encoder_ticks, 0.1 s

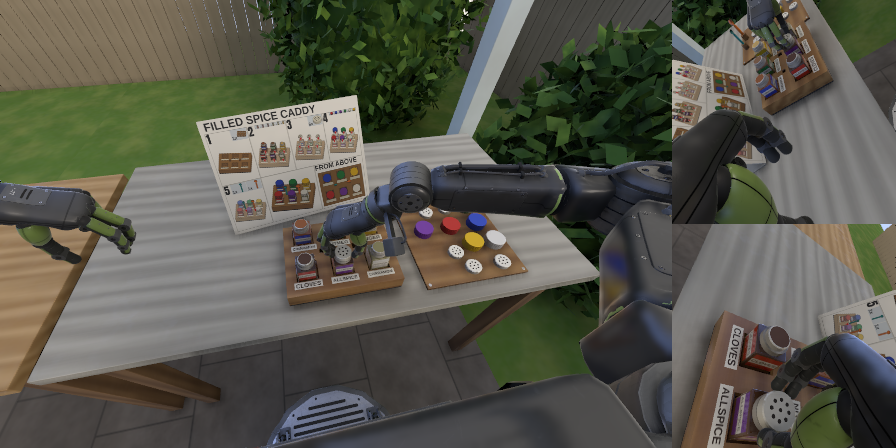R joints 82 51 -94 119 79 -46 -1, 406 -86 99, 3 -1 -100, 34 94 0, 35, tips 16 19 125, 24 68 126, 6 69 125, -10 42 59, -22 40 53. L joints 75 76 -64 98 119 -82 -58, 412 333 212, -1 0 -100, -17 99 0, 61, tips 15 -9 125, 24 -85 126, 6 -85 125, -10 -40 66, -21 -39 60. Torso joints 455. Base. Head -11 50. Camera 98 -13 572, 63 -12 -77, -19 -98 0
2978,2628,975,3401,2949,1526,2032,35,16,19,125,24,68,126,6,69,125,-10,42,59,-22,40,53,2899,2913,1321,3166,3407,1114,1391,61,15,-9,125,24,-85,126,6,-85,125,-10,-40,66,-21,-39,60,455,0,0,2048,1924,2617

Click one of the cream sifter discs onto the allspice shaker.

2984,2629,980,3404,2956,1520,2032,47,16,10,125,24,79,126,6,80,125,-10,41,59,-22,40,54,2899,2913,1321,3167,3407,1114,1391,61,15,-8,125,24,-85,126,6,-86,125,-10,-41,65,-21,-39,60,455,0,0,2048,1926,2617
